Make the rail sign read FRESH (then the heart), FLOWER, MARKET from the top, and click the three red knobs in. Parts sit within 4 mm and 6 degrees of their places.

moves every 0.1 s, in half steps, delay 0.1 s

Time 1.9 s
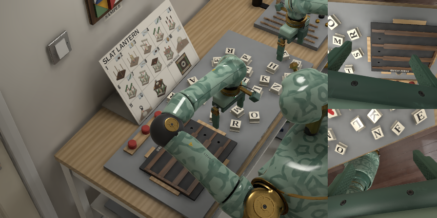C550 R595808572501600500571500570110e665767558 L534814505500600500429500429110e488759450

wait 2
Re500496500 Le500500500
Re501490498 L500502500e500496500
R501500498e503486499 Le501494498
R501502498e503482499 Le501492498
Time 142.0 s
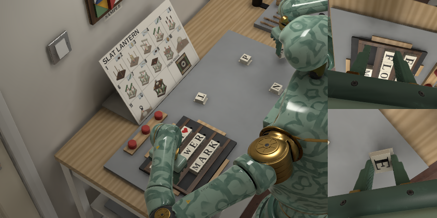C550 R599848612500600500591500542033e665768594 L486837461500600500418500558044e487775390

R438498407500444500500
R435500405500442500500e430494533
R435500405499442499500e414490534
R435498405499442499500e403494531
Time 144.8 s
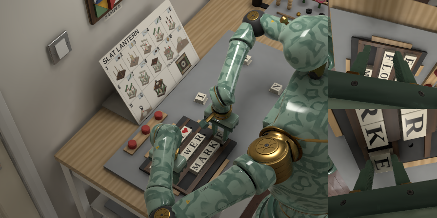C550 R532854512501600498418502557033e563776576 L486837461500600500418500558044e487775390

R489502486
R481500471
R470500459
R469500455
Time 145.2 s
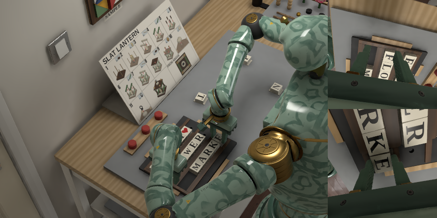C550 R529855508501600498418502558033e559778570 L486837461500600500418500558044e487775390

R477500467
R488498484499500501511
R495498494
R499500499
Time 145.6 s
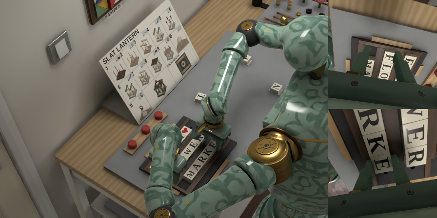C550 R525855502501600497418502558044e557778566 L486837461500600500418500558044e487775390

R501500499
hold
hold
R500484500
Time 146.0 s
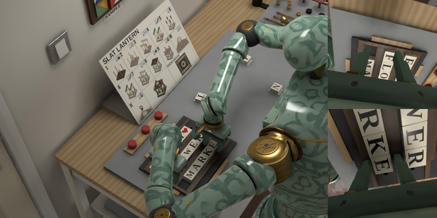C550 R525855502501600497418502558044e557778566 L486837461500600500418500558044e487775390

R501470504
R498472524501498501500
R494480549501496501500
R492490576501494499500
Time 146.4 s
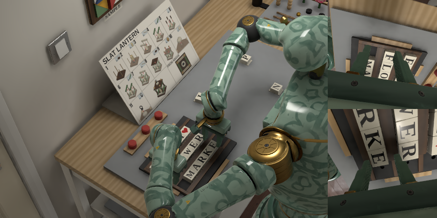C550 R524850506500600498418501557044e557775568 L486837461500600500418500558044e487775390

R489496596501492499500
R487498603500492500500
R487498603501492501500
R487498603503492500500
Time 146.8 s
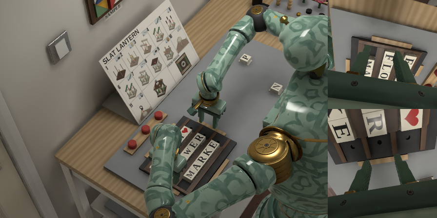C550 R521850526500600498415501552044e566774579 L486837461500600500418500558044e487775390

R487498603503492500500
R490498603503494500500
R490500600503494500500
R489508587503494500500
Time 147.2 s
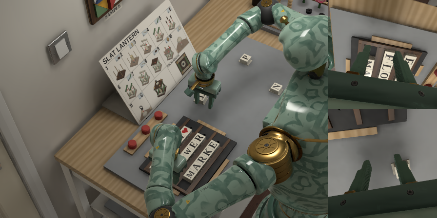C550 R518850549500600499412500547044e575774588 L486837461500600500418500558044e487775390

R491516569501494501500
R494514544
R498508521
R500504508501500499500
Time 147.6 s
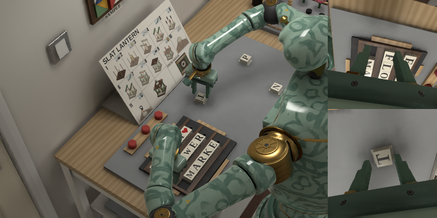C550 R516853562499600500410499544044e581777592 L486837461500600500418500558044e487775390

hold
hold
hold
R502512496
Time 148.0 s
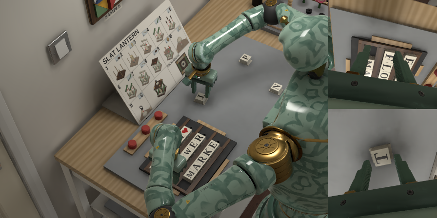C550 R516853563500600500410500544044e580777591 L486837461500600500418500558044e487775390

R502526496
R501524499
R501516499
hold
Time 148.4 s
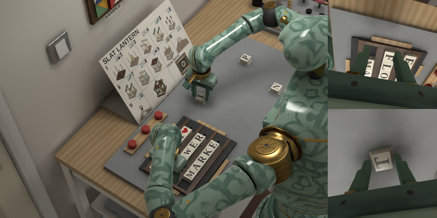C550 R516857562500600500410500544044e580779591 L486837461500600500418500558044e487775390

R500502500
hold
R500498500499500501460
R501498499499500501460
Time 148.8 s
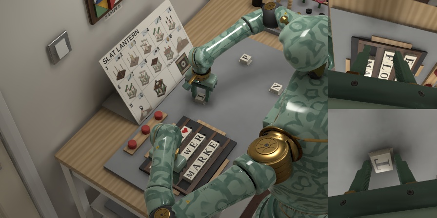C550 R516858562500600500410500544044e580780591 L486837461500600500418500558044e487775390

R501500499500500500464
hold
hold
hold
R500480500
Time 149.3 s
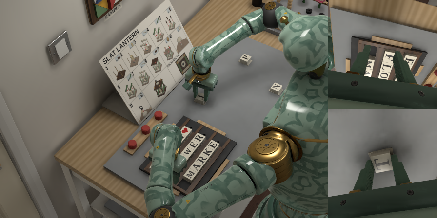C550 R516858562500600500410500544033e580780591 L486837461500600500418500558044e487775390

R501460499
R503456492500488500500
R508464482500470500500
R509476469500448500500
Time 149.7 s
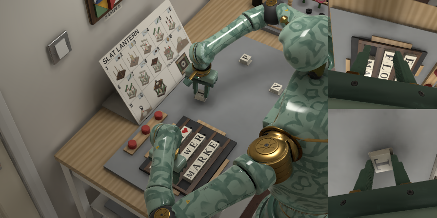C550 R516852561499600500409499541033e581777592 L486837461500600500418500558044e487775390

R513490458500428497500
R516498450500414497500
R519500444500406500500
R517500443500404500500
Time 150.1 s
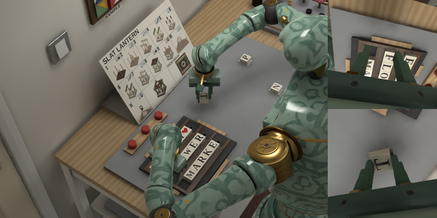C550 R520849551500600500402500482033e580778591 L486837461500600500418500558044e487775390

R517500443499404499500
R517500443499404499500
R517500443500404500500
R517500443500404500500
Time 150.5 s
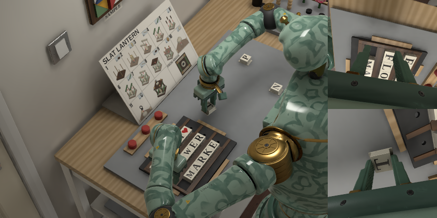C550 R523848539500600499439499421033e577782588 L486837461500600500418500558044e487775390

R517500443499404499500
R517502443500404497500
R516500444500404500500
R516500444500404500500
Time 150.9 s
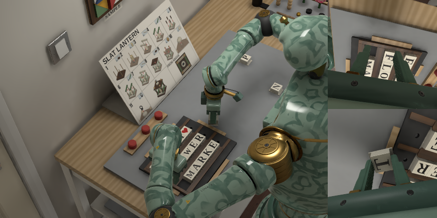C550 R527849526501600499508499400033e572786583 L486837461500600500418500558044e487775390

R517500445500406500500
R516500450500414500500
R513502458500428500500
R509512472499450499500
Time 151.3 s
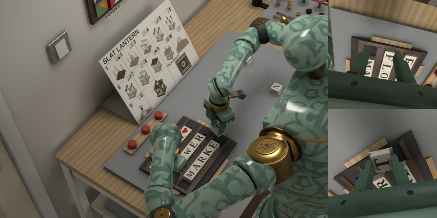C550 R530849516500600499564499423033e569788579 L486837461500600500418500558044e487775390

R506520483499470499500
R504520493500486500500
R501512499
hold
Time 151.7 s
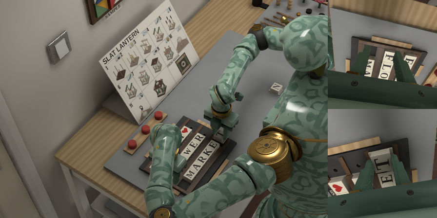C550 R532852512501600498582498443033e568793576 L486837461500600500418500558044e487775390

hold
hold
R500504500
R501510501497502500500
R501512499
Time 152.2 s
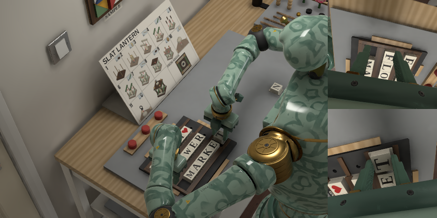C550 R531853512501600498582499443033e569793575 L486837461500600500418500558044e487775390

R499508496
R491502484
R481500471
R472500461
